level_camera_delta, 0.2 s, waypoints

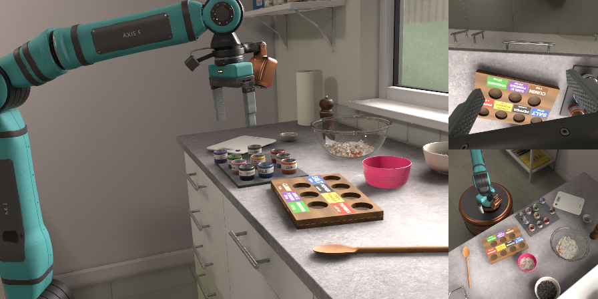R 11 182 991, 4 100 1, -54 1 84, 110. Camera 410, -2 25 97, 100 7 0

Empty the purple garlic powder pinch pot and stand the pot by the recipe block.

R496478528507510482500
